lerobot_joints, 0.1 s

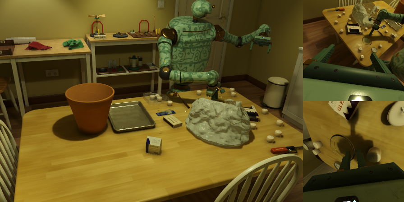R joints 60 29 -63 93 -130 93 7, 474 -60 42, -14 45 -88, 26 -84 -47, 19. L joints -12 67 51 118 -92 96 -65, 408 381 320, 46 -67 -58, -82 -58 1, 110. Torso joints 265. Base. Camera 1683 -1301 810, -77 47 -43, 50 86 4
{"right_j1.pos": 60.0, "right_j2.pos": 29.2, "right_j3.pos": -63.2, "right_j4.pos": 92.7, "right_j5.pos": -130.0, "right_j6.pos": 93.5, "right_j7.pos": 7.0, "right_grip.pos": 17, "left_j1.pos": -11.8, "left_j2.pos": 66.6, "left_j3.pos": 50.6, "left_j4.pos": 117.9, "left_j5.pos": -92.5, "left_j6.pos": 95.5, "left_j7.pos": -65.1, "left_grip.pos": 100, "t1.pos": 265.3, "forward.pos": 0.0, "left.pos": 0.0, "turn_left.pos": 0.0}

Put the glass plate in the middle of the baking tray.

{"right_j1.pos": 59.7, "right_j2.pos": 29.3, "right_j3.pos": -63.2, "right_j4.pos": 93.1, "right_j5.pos": -130.2, "right_j6.pos": 93.3, "right_j7.pos": 7.3, "right_grip.pos": 17, "left_j1.pos": -11.8, "left_j2.pos": 66.6, "left_j3.pos": 50.6, "left_j4.pos": 117.9, "left_j5.pos": -92.5, "left_j6.pos": 95.5, "left_j7.pos": -65.1, "left_grip.pos": 100, "t1.pos": 265.3, "forward.pos": 0.0, "left.pos": 0.1, "turn_left.pos": 0.0}
